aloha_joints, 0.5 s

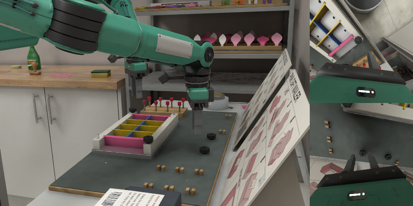R joints 71 -4 -96 58 -104 76 46, 619 113 914, 0 0 -100, -32 95 0, 40. L joints 74 80 -112 132 60 -65 -79, 342 370 942, 0 1 -100, -66 75 1, 40. Torso joints 789. Base. Camera 800 -799 1231, -31 92 -25, 95 31 -4
[1.300, 1.396, -1.962, 2.301, 1.050, -1.140, -1.387, 0.36, 1.239, -0.065, -1.679, 1.017, -1.814, 1.327, 0.804, 0.36, 0.789, 0.000, 0.000, 0.000]

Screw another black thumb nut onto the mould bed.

[1.276, 1.458, -1.876, 2.295, 1.112, -1.160, -0.810, 0.36, 1.188, -0.158, -1.696, 0.789, -1.806, 1.260, 0.515, 0.36, 0.789, 0.000, 0.000, 0.000]
